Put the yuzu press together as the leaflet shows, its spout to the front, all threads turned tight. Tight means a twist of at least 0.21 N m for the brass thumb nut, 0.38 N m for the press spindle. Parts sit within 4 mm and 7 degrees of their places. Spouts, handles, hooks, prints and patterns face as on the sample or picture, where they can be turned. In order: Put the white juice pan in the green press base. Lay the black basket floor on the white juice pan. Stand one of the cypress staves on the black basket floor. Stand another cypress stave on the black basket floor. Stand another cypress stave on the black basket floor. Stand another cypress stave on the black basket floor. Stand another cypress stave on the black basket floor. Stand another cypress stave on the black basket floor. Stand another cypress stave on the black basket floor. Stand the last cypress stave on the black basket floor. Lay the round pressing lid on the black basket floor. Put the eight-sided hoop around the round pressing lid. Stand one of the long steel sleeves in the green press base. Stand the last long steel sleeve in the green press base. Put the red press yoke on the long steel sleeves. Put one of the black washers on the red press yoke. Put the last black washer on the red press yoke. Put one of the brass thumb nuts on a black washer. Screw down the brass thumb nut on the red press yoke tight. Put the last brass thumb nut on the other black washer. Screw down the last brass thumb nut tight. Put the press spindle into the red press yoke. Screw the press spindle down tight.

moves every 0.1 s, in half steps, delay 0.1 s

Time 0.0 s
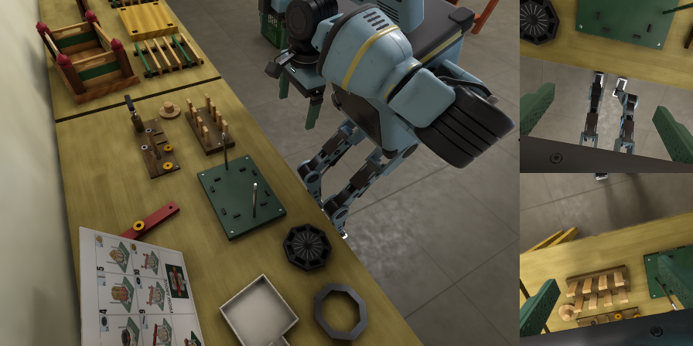C552 R513604450500600499544500410110e490572520 L524613382500600499455501589110e577574330

hold
R494508503
R483522508
R468542516
R453560522
R445570526
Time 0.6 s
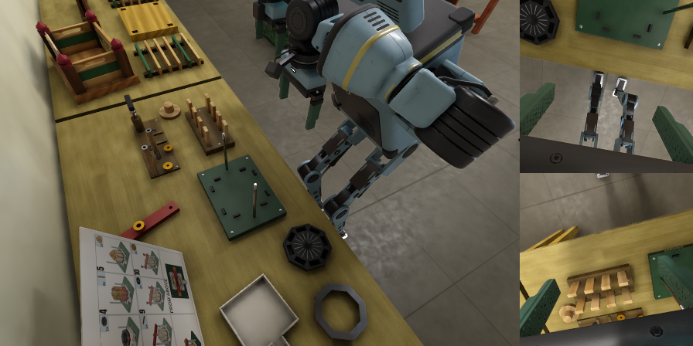C552 R508610452500600499544499410110e488576523 L524613382500600499455501589110e578574330

R444574528
R444574528
R442574526e497548541
R441574528e501542540
R442574529
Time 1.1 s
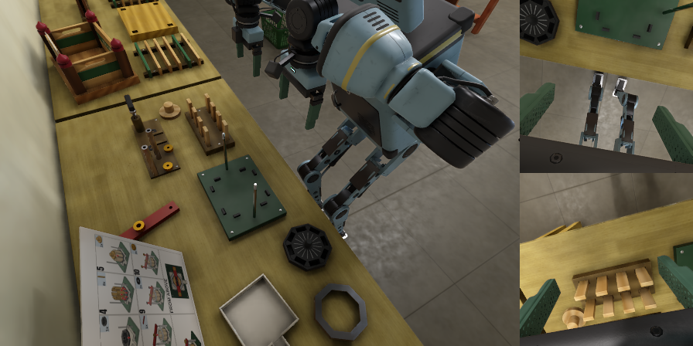C552 R491632460500600499544499410110e486592536 L524613382500600499455501589110e578574330

R444574528
R444572525
R453560522501500501500
R465542516
R481522509
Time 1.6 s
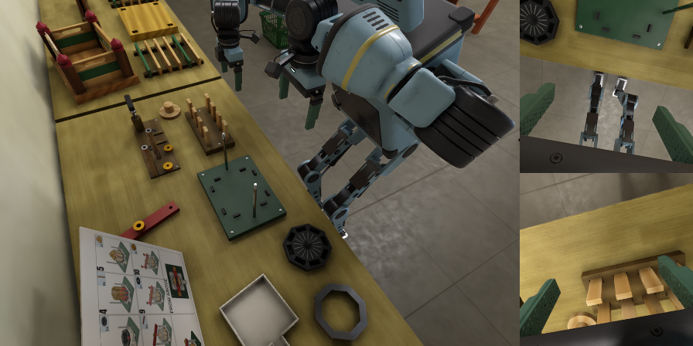C552 R478648466500600500544500410110e487601542 L524613382500600499455501589110e578574330

R494508503
R500502500
hold
hold
B503502502
B512509507
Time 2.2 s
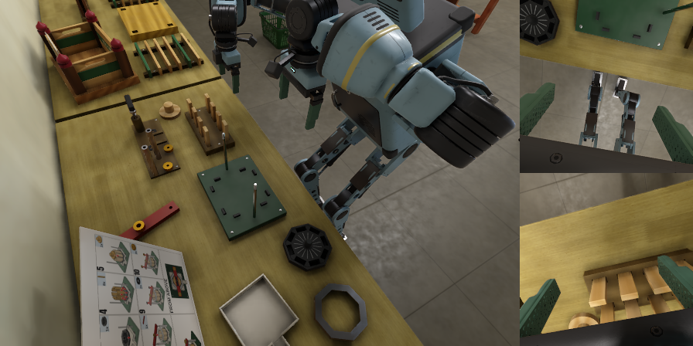C552 R476650467499600500544500410110e486603543 L524613382500600499455501589110e578574330

B523518514
B533525520
B538530524
B540531525
B538529524
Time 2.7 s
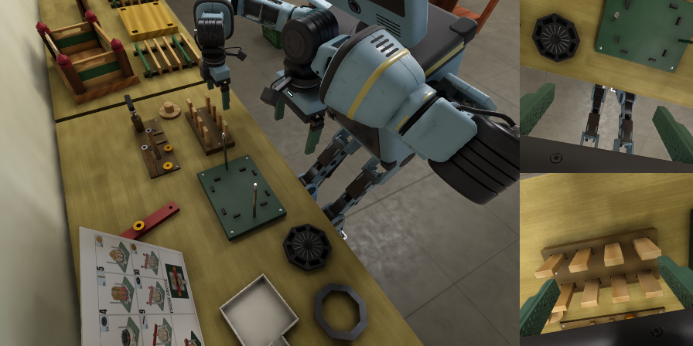C552 R467650437499600500551500414110e472603514 L520613356500600499448501586110e578574309

B532524520
B522517514
B510509507
hold
hold
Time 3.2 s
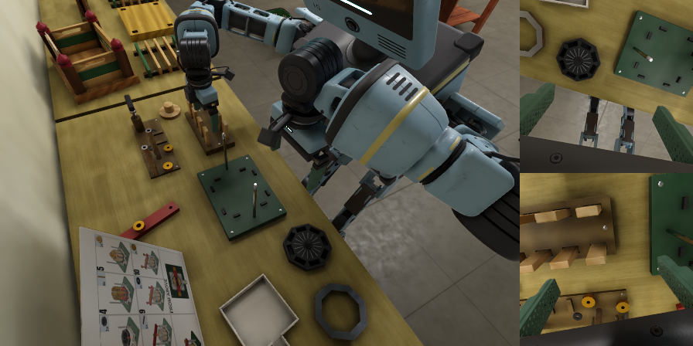C552 R462650419500600500555500416110e463603496 L519614340500600500445500583110e579574296

hold
hold
hold
hold
hold
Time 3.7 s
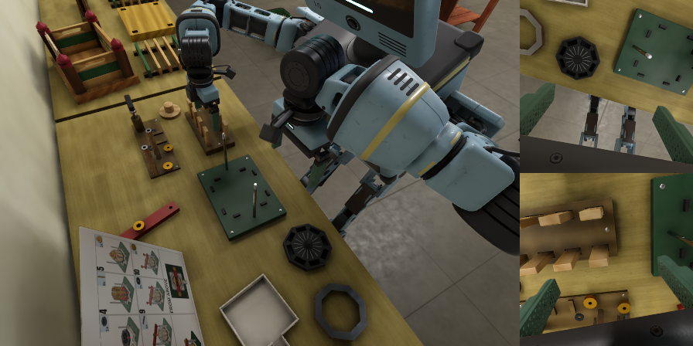C552 R462650420499600500555500416110e464603497 L520613342500600499445501583110e579574296

hold
hold
R500500500500492500460 L493518487500500500460
R499502501500484500460 L484536474500498500460
R499504501500474500460 L475558455500498500460
R496504501500466500460 L467576444500496500460
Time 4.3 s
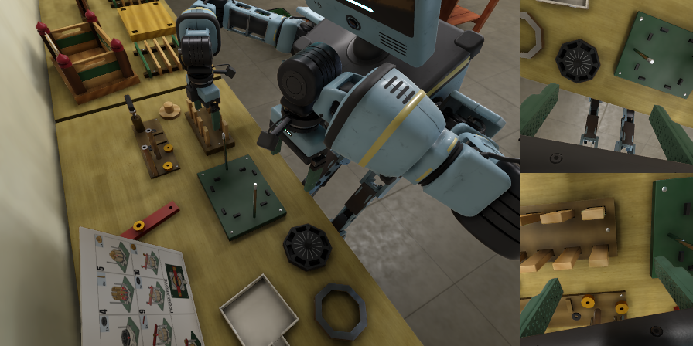C552 R462650420499600500561500421089e464603497 L517618338500600499444501583087e579579294

R496504501500462500460 L464584438500496500460e498544480
R497504503500462500465 L464584438500496500464e496542484
R500504503500462500500 L464584438e495544486
R499506501501462499500 L464586438500496500500e492544488
R496504501500462500500 L463582436
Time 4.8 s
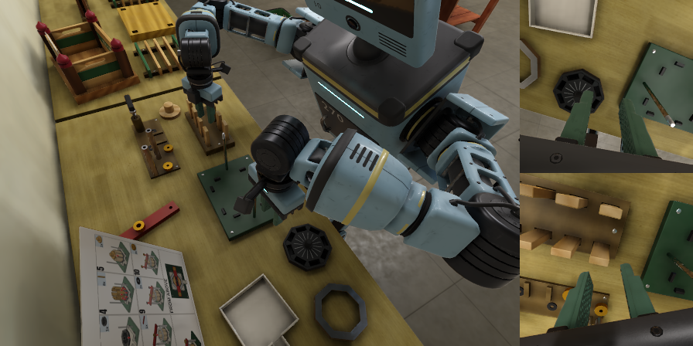C552 R462652421499600500585500447032e464604498 L508641321501600500442501581030e577591290

R497506503500464500500 L462584439499496501500
R497504503500464500500 L462584439
R499504501500462500500 L462582439499496501500
R499504501500462500500 L465580442
R497504503500462500500 L469576447501498501500
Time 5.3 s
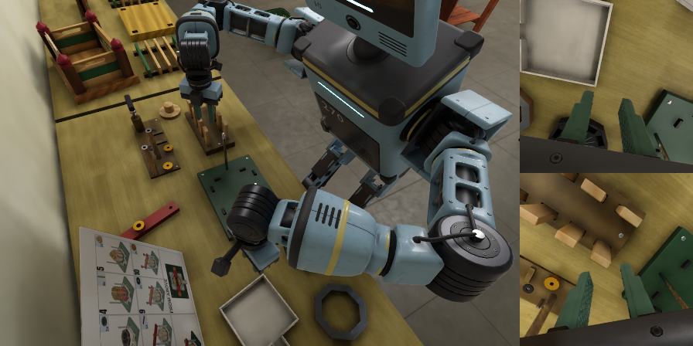C552 R461653421499600500598501480032e464606498 L498664305501600499439502579030e572603289

R497504503500462500500e501496504 L480562467501498501500
R497504503500462500500 L491546484
R499504501500462500500 L497524497
R497504503500462500500
R497504503500462500500
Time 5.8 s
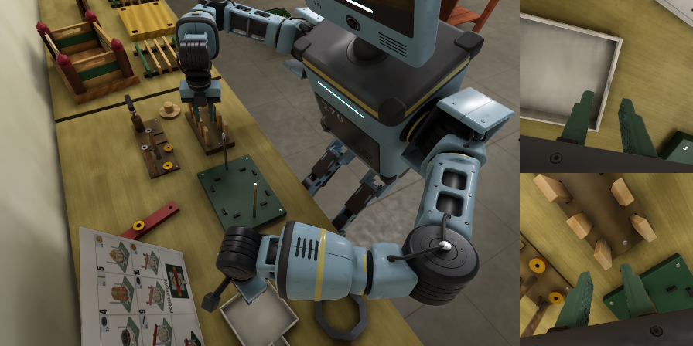C552 R460654422499600499599501512032e464606499 L495676298501600500438501579030e570609290

R499506501500464500500
R499506501500468500500
R499508501500472500500
R499518501500482500500
R499526501500492500500
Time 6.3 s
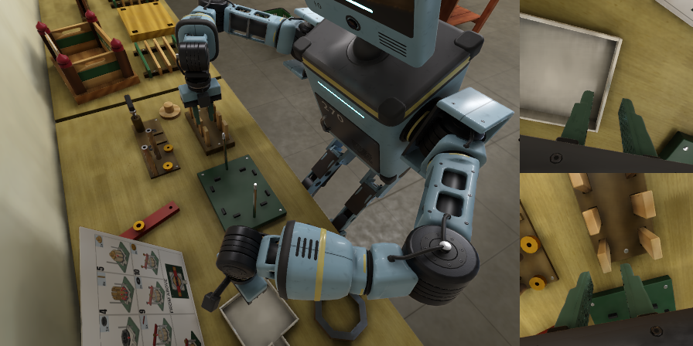C552 R460655422499600499591501542032e464607499 L495676299501600500438501579030e570609290

R500520500
R500506500500498500500
hold
R500500500
L500502500
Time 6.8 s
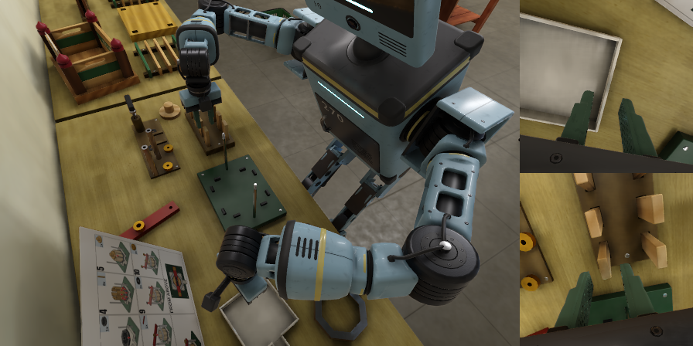C552 R460659422499600499589501546032e464609500 L495676299501600500438501579030e570609290

L499516501
L499532501499500499500e493506504
L499542501
L497542500
L500536500
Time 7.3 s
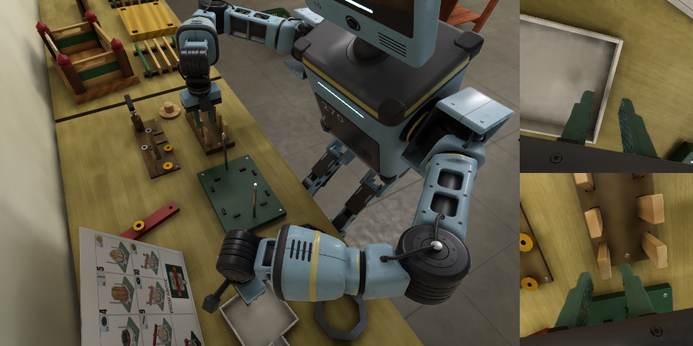C552 R460659422499600499589501546032e464609500 L494683299502600499438502579030e568611291

L500522500
L500510500
hold
hold
L500500500500500500470
hold
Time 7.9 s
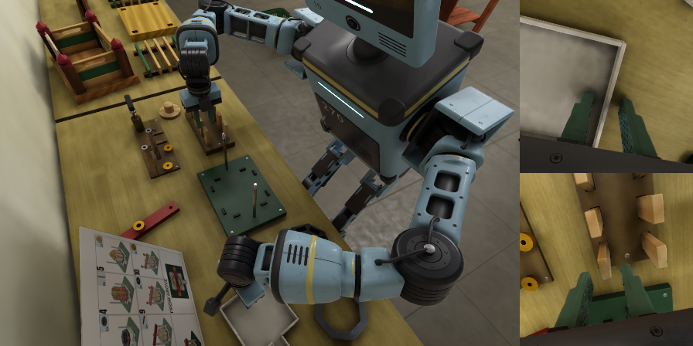C552 R460659422499600499589501546032e464609500 L494687299501600499438502579030e568614291

hold
hold
hold
hold
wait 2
L498478504500498500500
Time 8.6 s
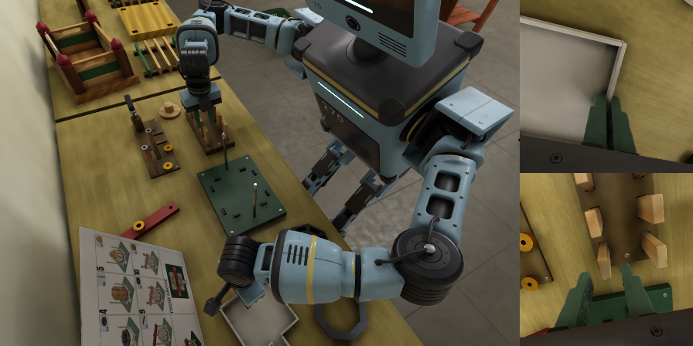C552 R460659422499600499589501546032e464609500 L494687299501600499438502579003e568614291

L497454511500494500500
L492430529500482500500
L488418549500470500500
L484412559500466500500
L484412562500464500500
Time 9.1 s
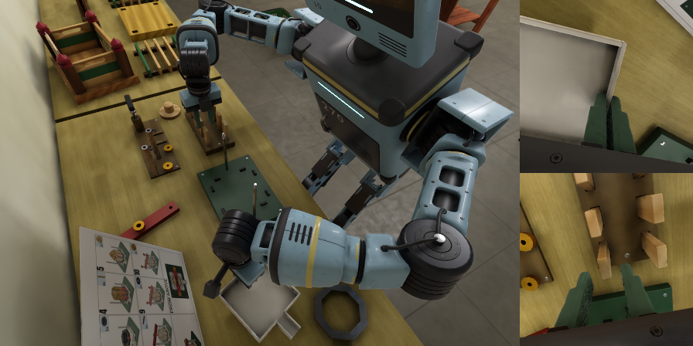C552 R460659422499600499589501546032e464609499 L492669308501600499424501565003e566605293

L484412562499462499500e474448525
L482410563500462497500e476446530
L481412562501464499500e473450533
L482422560500464500500e476456533
L482430560500462500500
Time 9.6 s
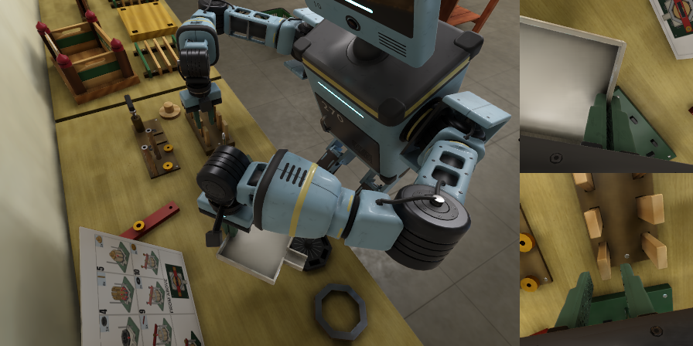C552 R459659422499600499589501546032e464609499 L487646325501600499406501535003e559591301

L484452562500462500500
L482470563500462500500
L482484563500462500500
L482492560500462500500
L482498560500462500500
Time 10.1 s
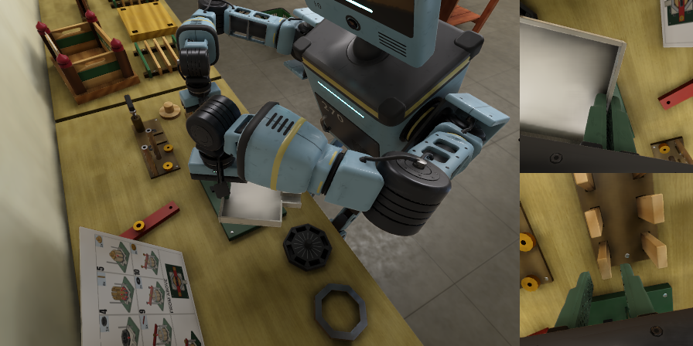C552 R460659422499600499589501546032e464609499 L482638341501600499400501500003e552586310

L481500562501462499500
L481500562501464499500
L482500563500464500500
L485502560500464500500
L487510550500468500500e479494536
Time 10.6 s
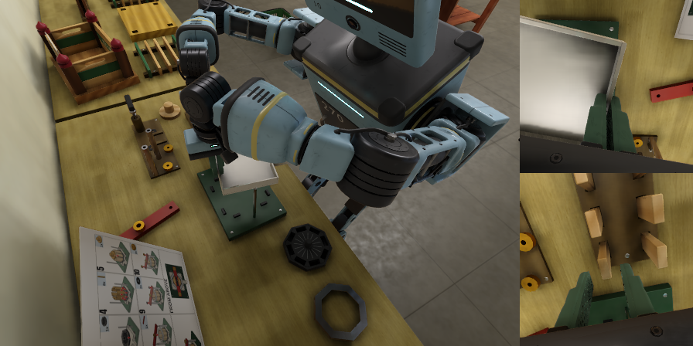C552 R460659422499600499589501546032e464609499 L477638358501600500406501466003e544585321

L489520538500476500500e482496531
L494534522500486500500e487508515
L497546511500492500500
L499550501
L500548500
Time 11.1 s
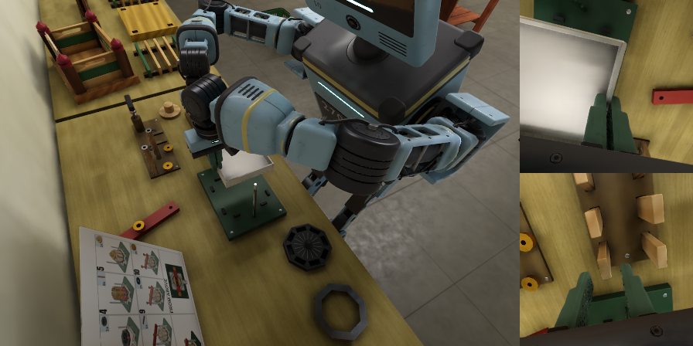C552 R460659422499600499589501546032e464609499 L476646364501600499411500454003e541586325

L500548500
L500550500
L500550500
L500548500
L500544500
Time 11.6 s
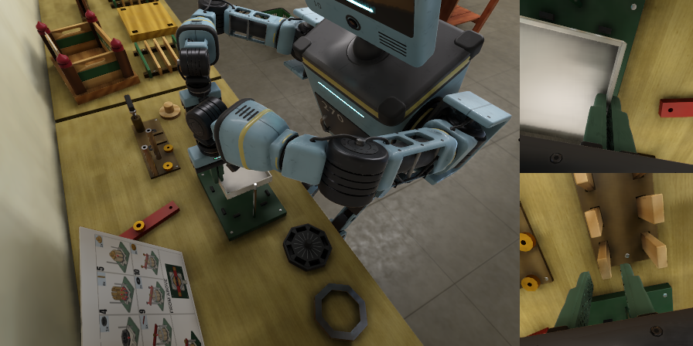C552 R460659422499600499589501546032e464609500 L476661364501600499411501454003e539594323

L500538500
L500522500
hold
L500500500
hold
L500502500
L500514500
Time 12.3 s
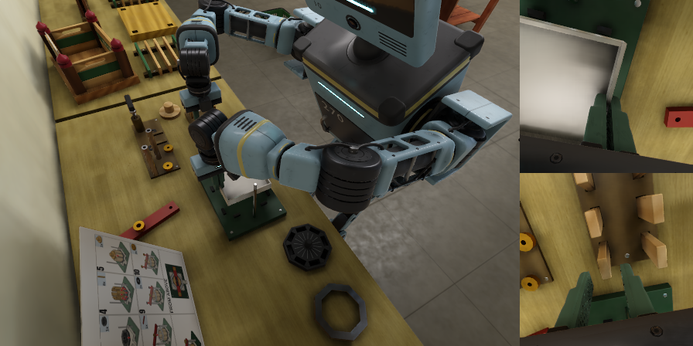C552 R460659422499600499589501546032e464609500 L476666364501600499411500454003e539597323

L499528501501500499500
L497540503
L499544501
L499544501
L497538500
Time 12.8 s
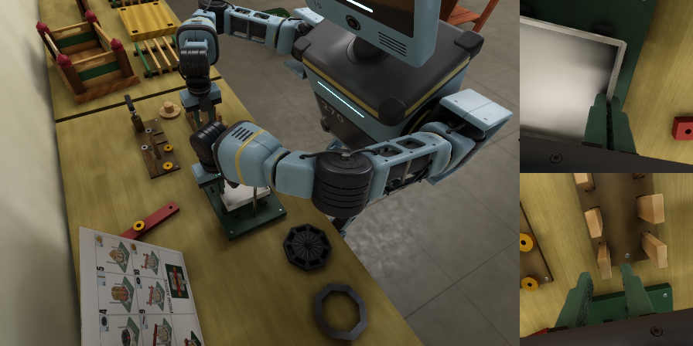C552 R460659422499600499589501546032e464609499 L475677364501600500411501454003e537603324

L500530500
L500522500
L500516500
L500514500
hold
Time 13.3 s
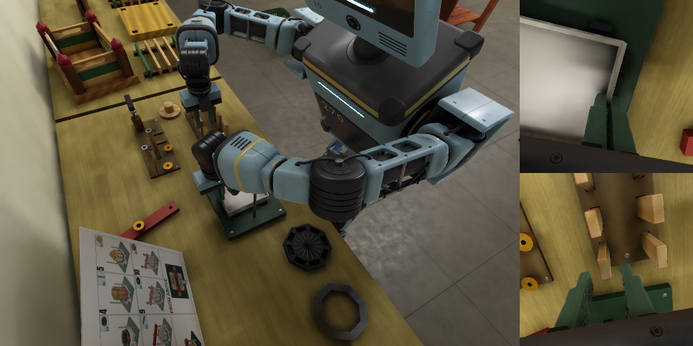C552 R460659422499600499589501546032e464609499 L475682364501600500411501454003e537606324

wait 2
L501504499
L501504499501500499517
hold
L500500500
hold
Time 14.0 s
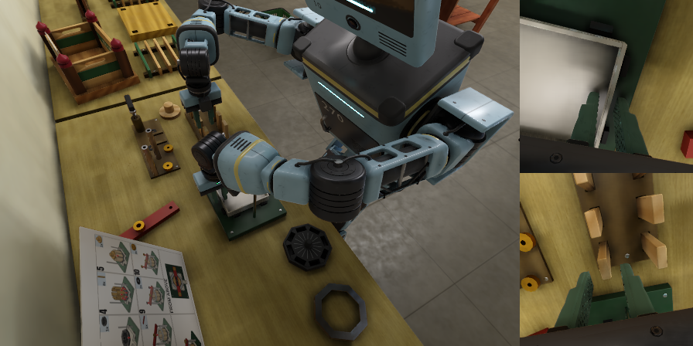C552 R460659422499600499589501546032e464609500 L475683364502600500411502454020e537607324

hold
hold
L500480500
L506460500499500501526
L525448504e516458482
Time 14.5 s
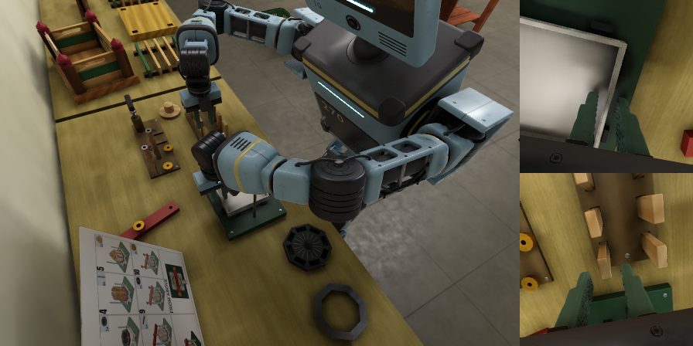C552 R459659422499600499589501546032e464609499 L475680364501600500411501454020e537604323

Re500494500 L549446506e525448471
L570444508
L585444509
L593456506
L592462502
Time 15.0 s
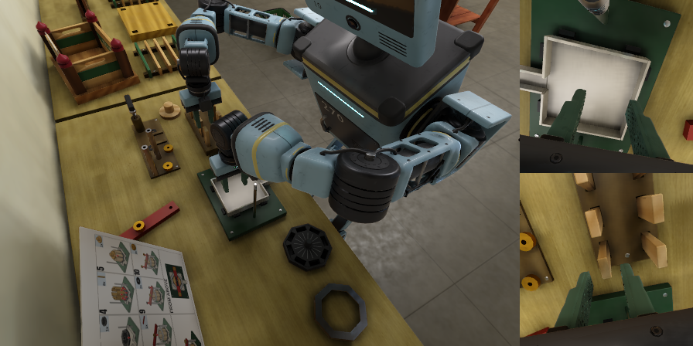C552 R460659422499600499589501546032e464608500 L492665366500600500411500454046e547591313

L594478489
L597492475499502499500e558476451
L593506457e567484446
L587514444e574496442
L577520431e581512438
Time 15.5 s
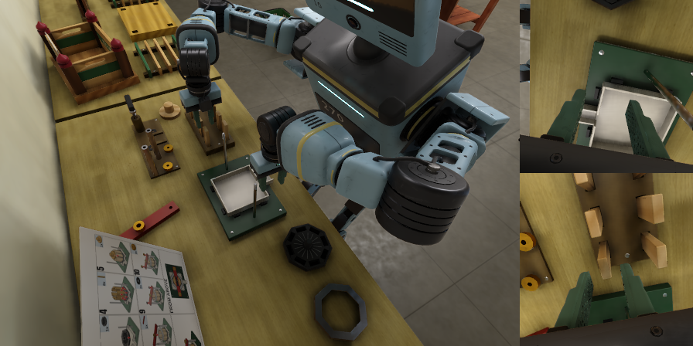C552 R460659422499600499589501546032e464608500 L514661361500600499411500455046e560585303

L568522423500500500500e585518442
L559524417e591518448
L551524414
L541522418
L532522429
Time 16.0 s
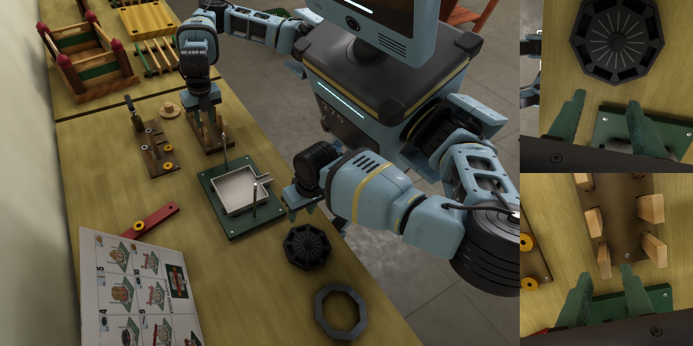C552 R460659422499600499589501546032e464608500 L533668338500600500411500455046e588591286

L520528454
L509532478
L502520493499502501500
hold
L500500500
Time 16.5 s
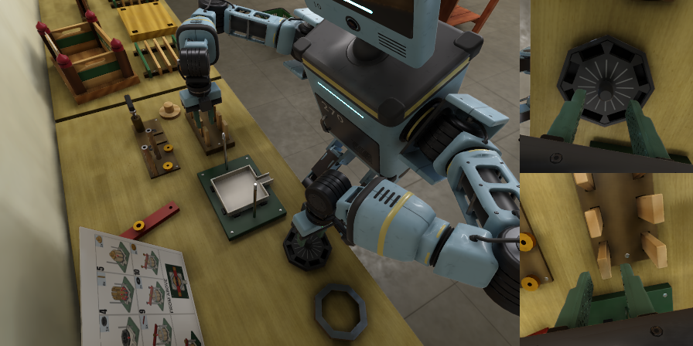C552 R460659422499600499589501546032e464608500 L537674329500600500410500455046e594596283

hold
L500502500
L501514499
L501526499e494506500
L501536499e486512502
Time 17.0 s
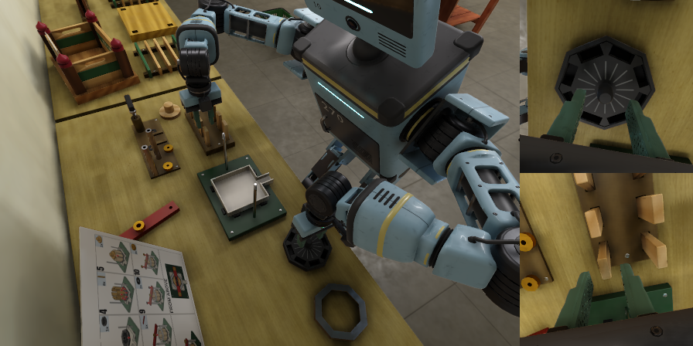C552 R460659422499600499589501546032e464608500 L537676329500600499410499456046e594596283

L500536500e487512501
L500530500501500499500e493512498
L501520501
L500506500
L500502500
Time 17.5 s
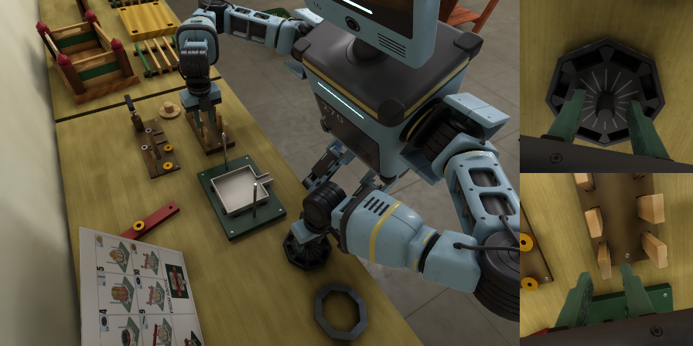C552 R460659422499600499589501546032e464608500 L537683329500600500410500456046e591599283

hold
L500500500500500500460
L500500500500500500460
L500500500500500500460
L500500500500500500470
hold
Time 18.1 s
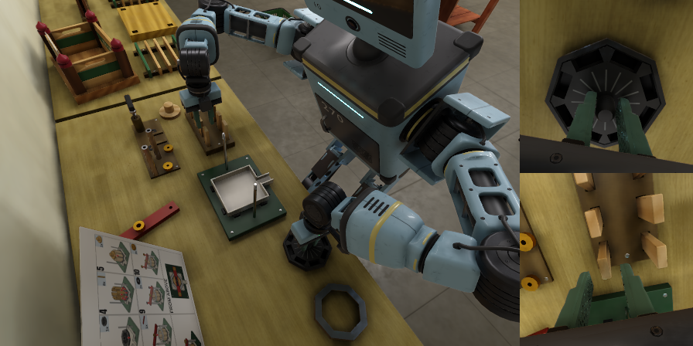C552 R460659422499600499589501546032e464608500 L537684329500600500410500456019e591599283

hold
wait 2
L501480504
L500458514
L496442539499496501500
L492436565
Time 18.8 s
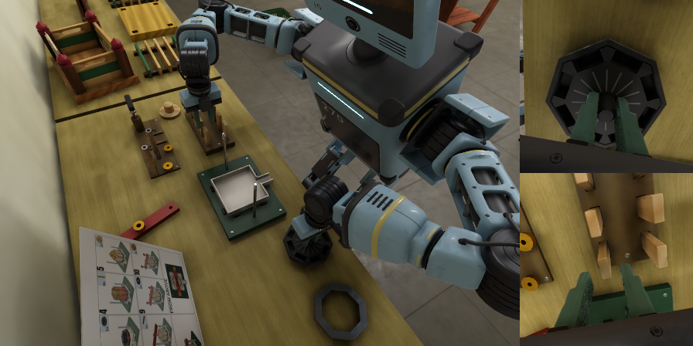C552 R460659422499600499589501546032e464608500 L537676333500600499411500455019e590596284

L487432577500494500500
L482428580501494499500e442448535
L475426576501494499500e442442543
L468426571500494500500
L464426567500494500500
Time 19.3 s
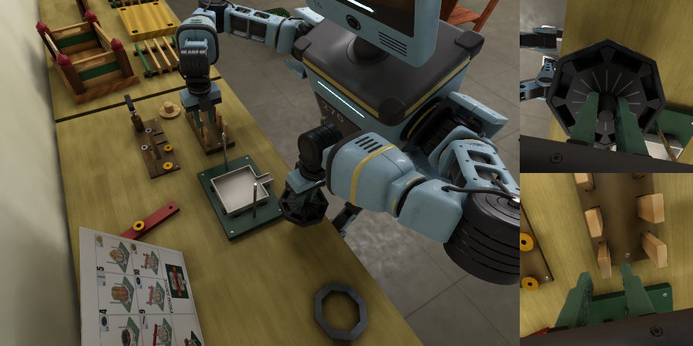C552 R460659422499600499589501546032e464608500 L532659351500600499413500450019e578585291

L458422564500492500500
L453422558501492501500
L443424550501494501500
L428438540500494500500e456470555
L413454532500492500500e450480558
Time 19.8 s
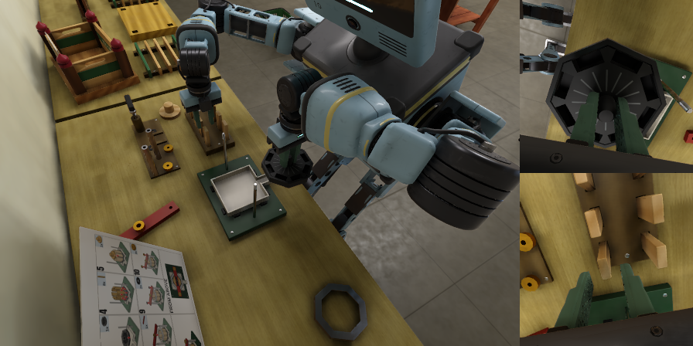C552 R460659422499600499589501546032e464608499 L517637368500600499417500444019e563572308

L403482525500492503500
L403510516500492503500
L418548508
L438578503501496501500
L460598501
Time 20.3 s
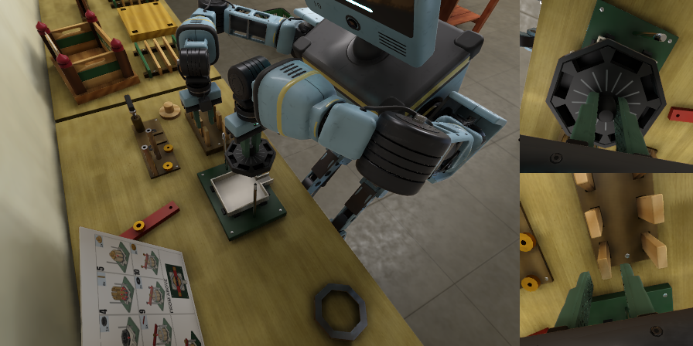C552 R459659422499600499589501546032e464608499 L494644372500600499421499439019e549578319

L476604498499498501500e470550506
L483598497499498501500e477542505
L487588498e480540505
L493566498
L499544499
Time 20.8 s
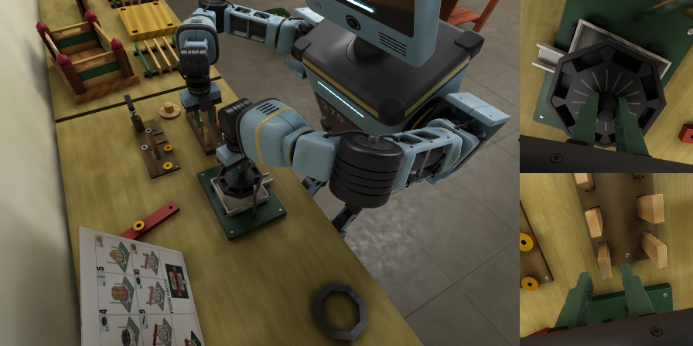C552 R460659422499600499589501546032e464608500 L490668372499600499421499438019e542590321

L500520500
hold
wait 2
L500500500
L500506500
L500510500
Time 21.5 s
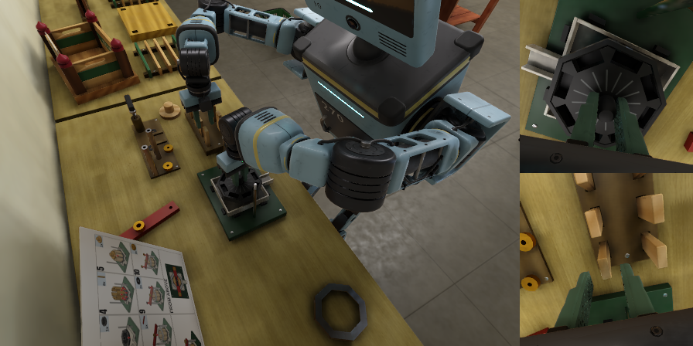C552 R460659422499600499589501546032e464608500 L490671372499600499421499438019e542592321

L500510500
L500508500
L500508500
L500508500
L500508500
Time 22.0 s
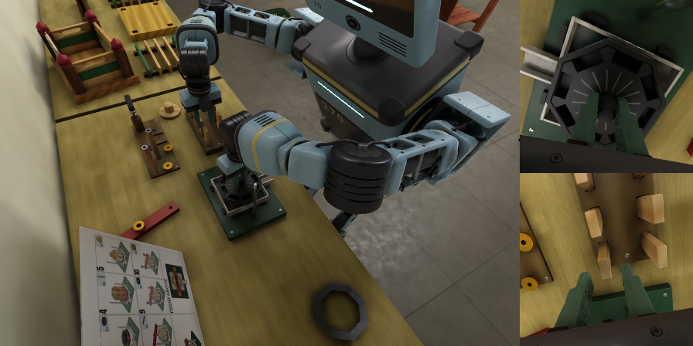C552 R460659422499600499589501546032e464608500 L490674372499600499421499438019e541594321

L500508500
L500508500
L500510500
L500510500
L500510500
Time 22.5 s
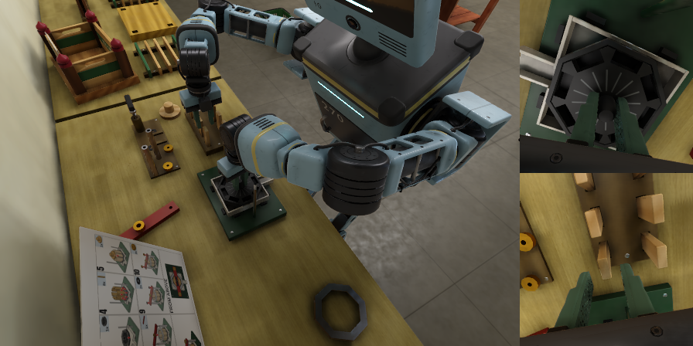C552 R460659422499600499589501546032e464608500 L490677372499600499421499438019e541595321

L500508500
L500506500
hold
hold
L500502500
L500502500499500501517
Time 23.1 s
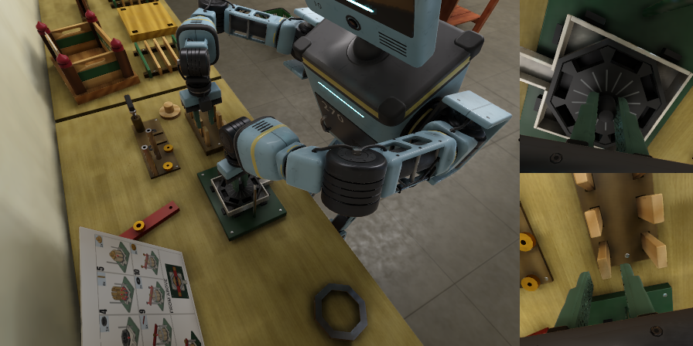C552 R460659422499600499589501546032e464608500 L490678372500600499421499438019e540596321

hold
hold
hold
hold
hold
R499518499 L500478500
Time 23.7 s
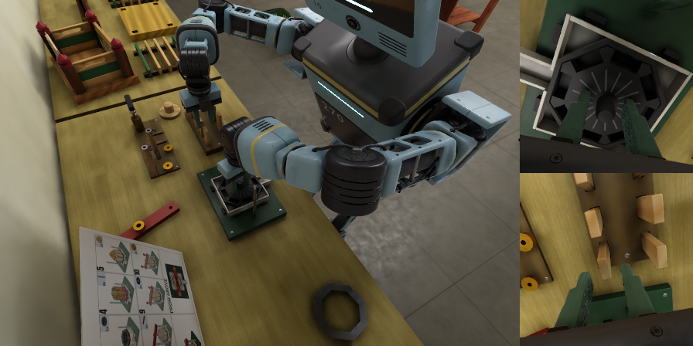C552 R460659422499600499589501546032e464608500 L489678372499600499421498438036e540596321

R497534497500502500500 L504456499500500500504
R497534497 L524442494
R499524499499500501468 L549442488
R500512500 L574448477e551450458
R501504501500500500500 L593460471
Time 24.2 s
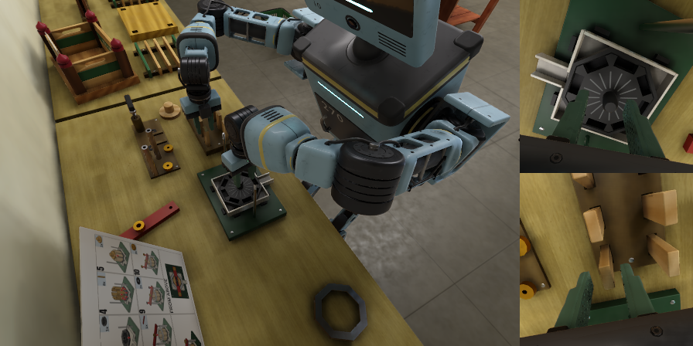C552 R459666422499600499589501546028e464611499 L495667370499600499421498438040e545589317

L599478462
L601496455500498497500
L598508447
L593514441e583498439
L590516435e590502444
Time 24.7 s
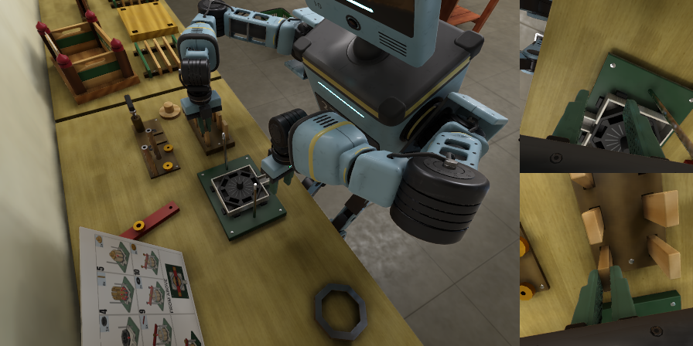C552 R459666422499600499589501546011e464611499 L523662358499600499422499438040e568582298

L587518432e597510445
L582518426e607518447
L575516422
L569516416e623546456
L564518410499498499500e631562462
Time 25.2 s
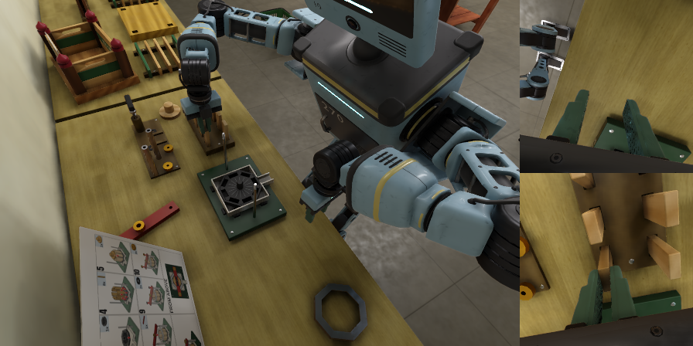C552 R459666422499600499589501546011e464611499 L545667338499600499422499438040e598589284

L554518406
L547516401
L542514398e612558502
L538516397
L533516404
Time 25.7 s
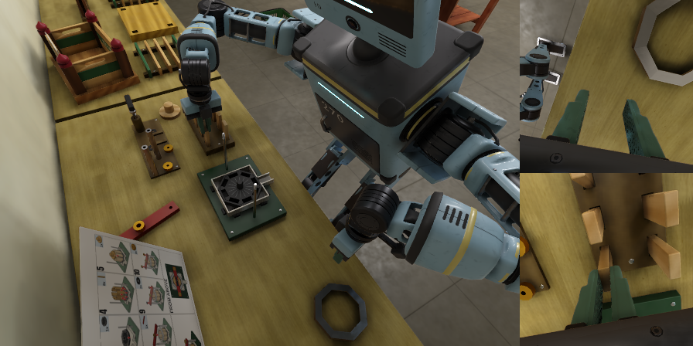C552 R459666422499600499589501546011e464611499 L558671313500600499422500437040e630605282

L527516417500498500500
L516522444
L508530471499500499500
L502522490
hold
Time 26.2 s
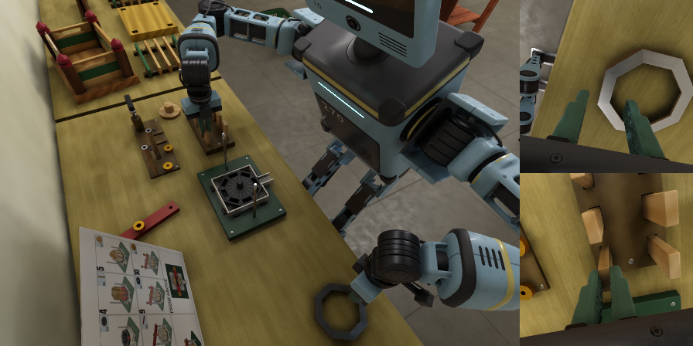C552 R459666422499600499589501546011e464611499 L564677297501600500423500436040e638610284

hold
hold
hold
R500480500
R500462497500498500500
R502458485500492500500
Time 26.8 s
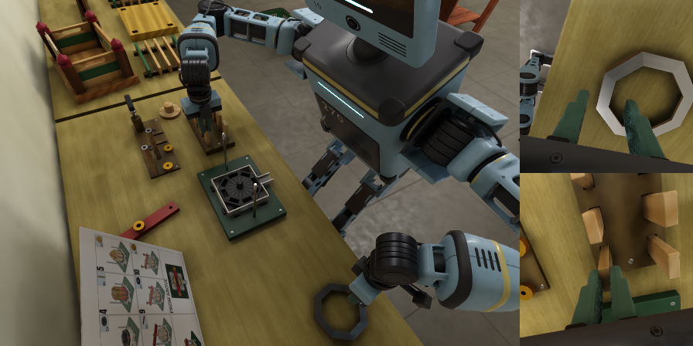C552 R459663422499600499589501546011e464610499 L564678297501600499423500437040e638610284

R504466472500484500500
R507476455500474500500
R509482445500466500500e485484446
R512486440500464500500
R513486441500464500500
